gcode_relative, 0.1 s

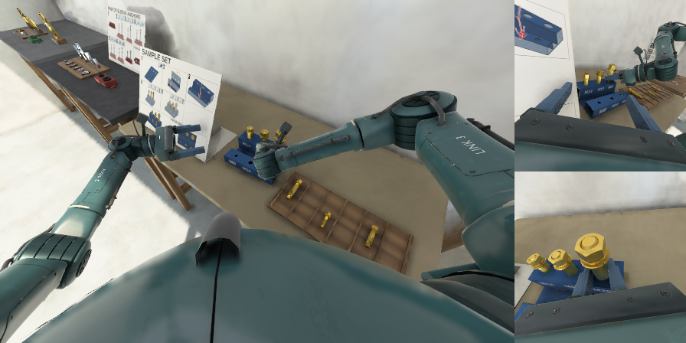R 558 -158 73, 78 -37 -50, -42 -91 0, 26. L 572 105 130, 15 -99 -6, -99 -15 0, 98. Base. Head -9 52. Camera 104 -11 523, 61 -9 -78, -15 -99 0

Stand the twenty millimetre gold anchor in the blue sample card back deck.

T1 G91 G1 X0.4 Y-0.1 Z-0.7 A0.0 B0.0 C0.0 S47.6
